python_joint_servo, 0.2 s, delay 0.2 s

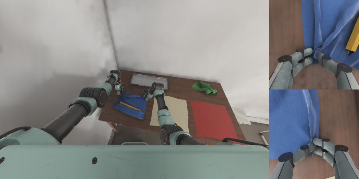R joints 17 -10 74 6 -79 14, 552 -100 818, 19 27 -94, 96 -23 13, 0, tips 0 -6 142, 12 6 144, -12 5 144. L joints 52 -8 18 1 -78 -3, 590 134 818, -15 -8 -99, -98 17 13, 8, tips 0 14 146, 12 -12 147, -12 -10 145. Torso joints 808. Base. Head 0 55. Camera 125 0 1558, 57 0 -82, 0 -100 0
right.servo_j([0.291, -0.170, 1.296, 0.110, -1.380, 0.238])
right.gripper.move(0.000)
right.move_thumb(0.000, -0.006, 0.142)
right.move_index(0.012, 0.006, 0.144)
right.move_middle(-0.012, 0.005, 0.144)
left.servo_j([0.909, -0.136, 0.309, 0.011, -1.358, -0.059])
left.gripper.move(0.008)
left.move_thumb(0.000, 0.014, 0.146)
left.move_index(0.012, -0.012, 0.147)
left.move_middle(-0.012, -0.010, 0.145)
torso.move(0.808)
base.move(0.000, 0.000, 0.000)
head.move(0.001, 0.959)

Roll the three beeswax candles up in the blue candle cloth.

right.servo_j([0.295, -0.167, 1.281, 0.115, -1.375, 0.238])
right.move_thumb(0.000, 0.003, 0.138)
right.move_index(0.012, -0.001, 0.141)
right.move_middle(-0.012, -0.001, 0.142)
left.servo_j([0.634, -0.142, 0.821, -0.008, -1.488, -0.070])
left.gripper.move(0.022)
left.move_thumb(0.000, 0.018, 0.146)
left.move_index(0.012, -0.018, 0.147)
left.move_middle(-0.012, -0.024, 0.148)
head.move(0.002, 0.959)
